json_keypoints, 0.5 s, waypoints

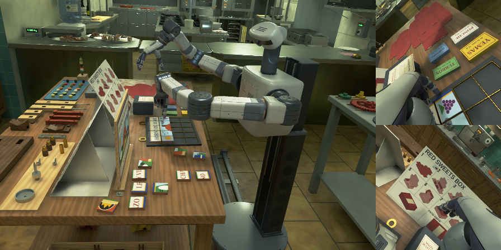R 534 -324 279, 0 0 -100, 100 0 0, 96, tips 15 -12 123, 21 106 124, 4 106 125, -13 107 122, -28 104 102. L 471 -252 53, 1 9 -100, 9 99 9, 41, tips 15 -9 124, 15 -85 126, 7 -44 74, -10 -40 64, -22 -39 58. Base. Camera 718 1161 667, -24 -87 -43, -97 23 6
{"right": {"points": [534.2, -324.4, 399.0, 476.2, -324.3, 279.0, 592.2, -324.2, 279.0], "thumb": [14.9, -12.0, 123.1], "index": [21.1, 105.6, 124.2], "middle": [3.9, 106.3, 125.3], "ring": [-12.5, 106.7, 121.6], "little": [-28.1, 104.4, 102.2]}, "left": {"points": [470.1, -262.9, 172.5, 474.1, -221.8, 55.8, 468.9, -281.9, 50.2], "thumb": [15.0, -8.6, 124.2], "index": [15.4, -84.8, 125.7], "middle": [6.6, -43.5, 73.7], "ring": [-9.9, -40.1, 63.8], "little": [-21.5, -38.7, 58.3]}, "base": [0.0, 0.0, 0.000]}

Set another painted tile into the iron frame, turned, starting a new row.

{"right": {"points": [534.5, -323.9, 399.0, 476.4, -323.9, 279.0, 592.4, -323.8, 279.0]}, "left": {"points": [503.7, -78.9, 187.9, 508.8, -41.2, 70.1, 501.7, -101.3, 66.2], "thumb": [14.9, -8.7, 124.2], "index": [15.4, -84.6, 125.7], "middle": [6.6, -43.6, 73.9], "ring": [-9.9, -40.0, 65.9], "little": [-21.3, -38.9, 58.4]}, "base": [0.0, 0.2, 0.000]}
